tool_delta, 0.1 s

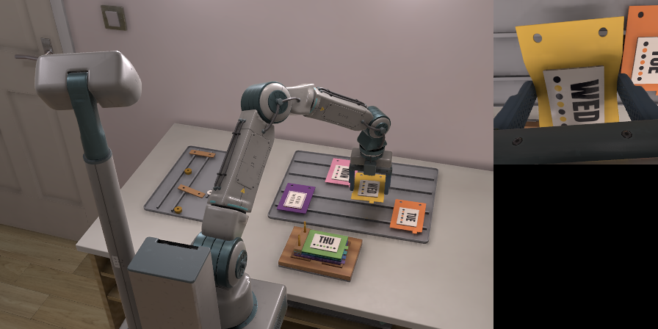R 276 1181 1458, -1 100 0, 97 1 -24, 87. Base. Camera 1285, -4 59 80, 100 6 0

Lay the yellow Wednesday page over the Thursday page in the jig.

R460475489501498464499 B500500500
